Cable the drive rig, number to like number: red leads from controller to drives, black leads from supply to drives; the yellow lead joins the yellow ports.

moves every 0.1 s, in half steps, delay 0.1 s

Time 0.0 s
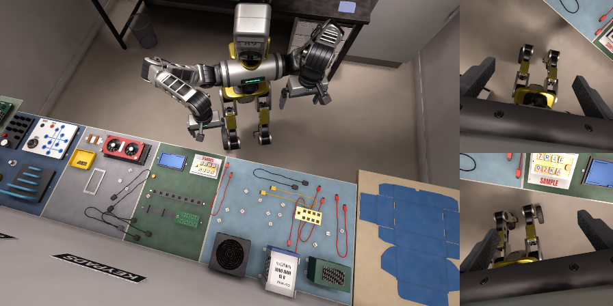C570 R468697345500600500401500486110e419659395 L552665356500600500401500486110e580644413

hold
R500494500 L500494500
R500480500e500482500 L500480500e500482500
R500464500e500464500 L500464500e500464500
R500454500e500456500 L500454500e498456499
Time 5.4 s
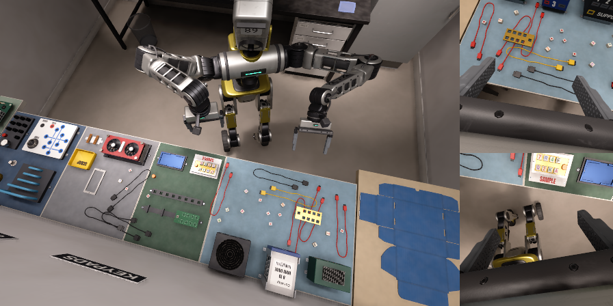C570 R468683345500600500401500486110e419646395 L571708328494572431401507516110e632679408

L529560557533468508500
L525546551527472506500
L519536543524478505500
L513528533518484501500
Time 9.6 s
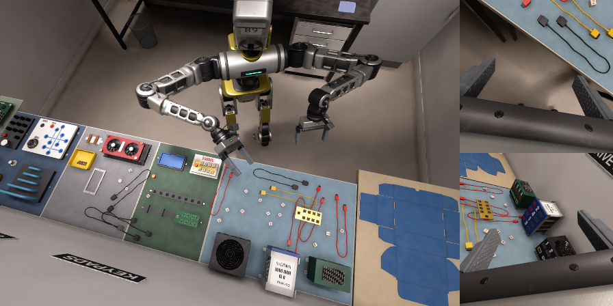C570 R504694305557528423450437441110e408677380 L579723344506590457401500486110e634682410

R451584519571556471500
R454566528560550480500e502512494
R459552534551544488500e502512494
R462544539546540493500e504506495
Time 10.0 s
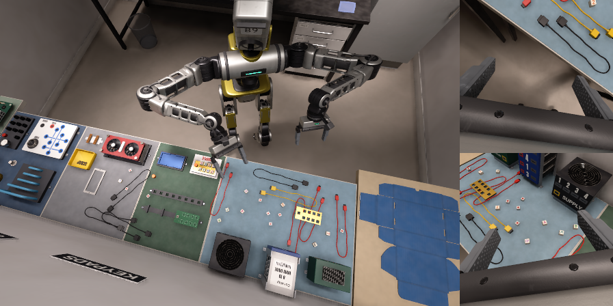C570 R493711310535558426418481446110e408680379 L579723344506590457401500486110e634682410

R467536542541536495500e504504495
R470532545536532498500e504506495
R472528546533528501500e504506495
R475522543530524503500e504504495
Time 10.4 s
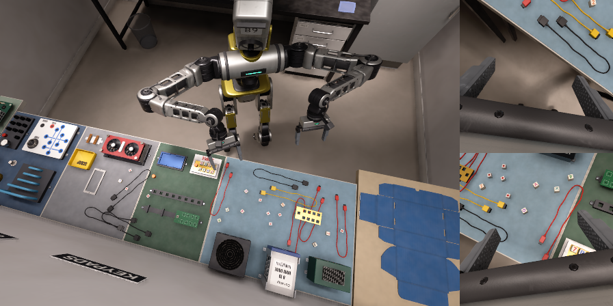C570 R486719320519577440406497467110e408682378 L579723344506590457401500486110e634682410

R479516537524522503500e504504495
R482514532520518502500
R486512527518512503500
R487506521512510503500
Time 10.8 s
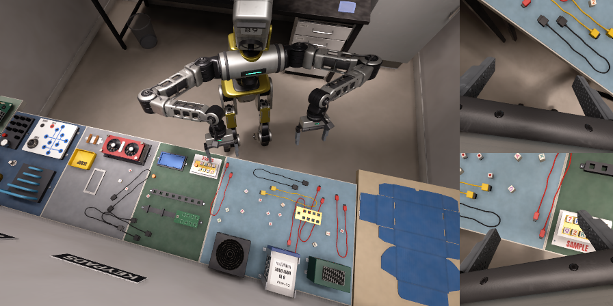C570 R481722328509587452402501482110e409683377 L579723344506590457401500486110e634682410

R492502514508506502500
R496502507
hold
hold
hold
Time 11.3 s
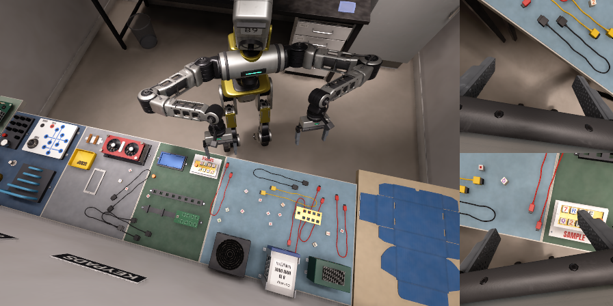C570 R480723330506590457401500485110e409682377 L579723344506590457401500486110e634682410

B502500500
R500500500500502500500 B511500500
B525500500
B539500500
B550500500
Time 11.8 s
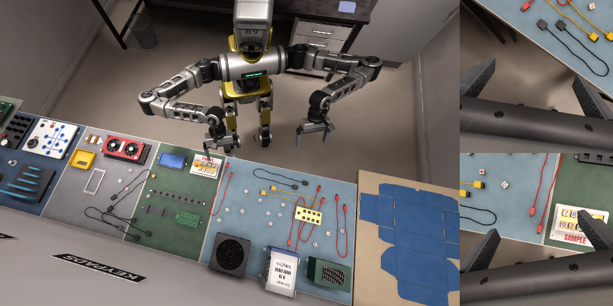C570 R481723326506590456401500486110e409682372 L580723340506590456401500486110e635682405

B557500499
B559500499
B558500500
B552500500
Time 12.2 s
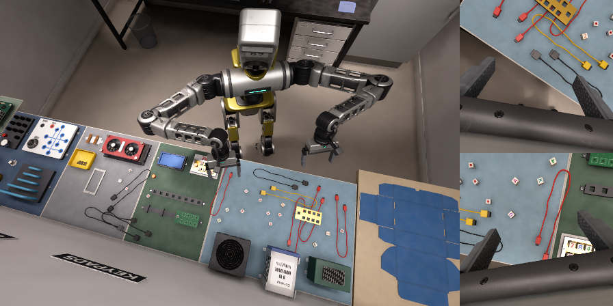C570 R484723302506590456401500486110e413682349 L583723316506590457401500486110e638682381

B543500500
B530500500
B516500500
hold
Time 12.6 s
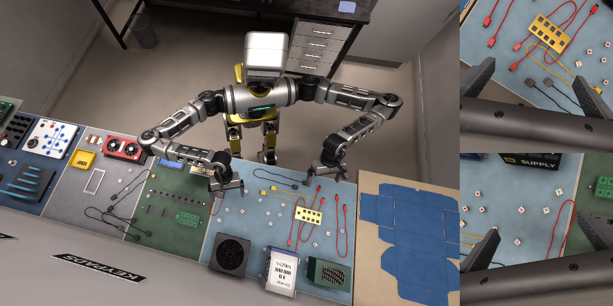C570 R487723282506590457401500486110e416682330 L586723296506590457401500486110e641682362

hold
hold
hold
hold
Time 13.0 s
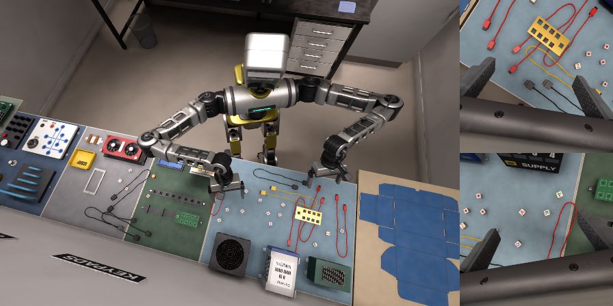C570 R487723282506590456401500486110e416682329 L586723296506590457401500486110e641682361

hold
R512504503500496500500 L504500501499496502500
R526510510502488501493 L510500501501488502493
R545520517504480501500 L516500501501480504500
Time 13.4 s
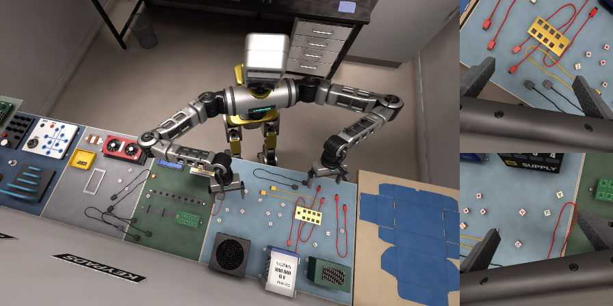C570 R488724282506590457401500485110e416682328 L586723296506590457401500485110e641682361

R562526522505472504487 L523500500500474506494
R572530525505468504500 L527500502502468509500
R576530526504468501481 L529502502502466509494
R576532526504466501500e543504469 L529500502500466508500
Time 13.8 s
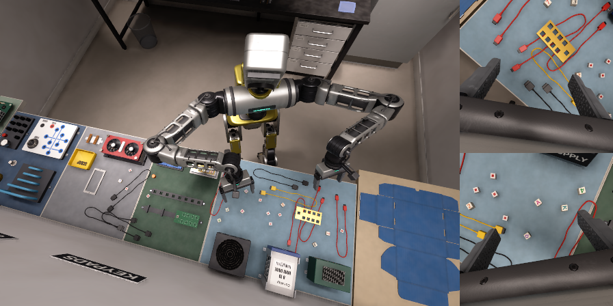C570 R500729286513591461406499466110e423683322 L591723296510591459406495466097e642683362

R578532527504466501477e549502468 L529500502500468508494
R577530529502466499500e550508471 L529500502500468508500
R575530528502466499494e550512473 L528500504498466508494
R574532526502466499500 L528500504498466508500
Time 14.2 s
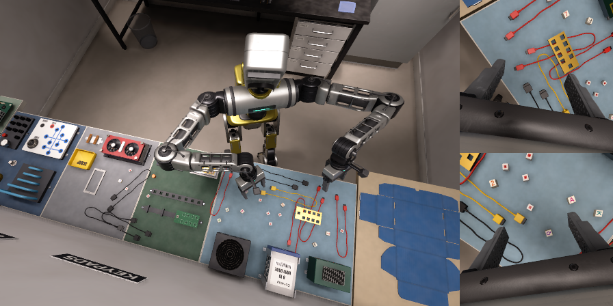C570 R517736292521592468418499443085e434684315 L597723296514591462418490444085e643683364

R576530526501466498494 L529500502498466506494
R577530529499466498500 L529500500498466506500
R575530528499466498494 L527500502498466506494
R576530526497466495500 L529500502496466505500
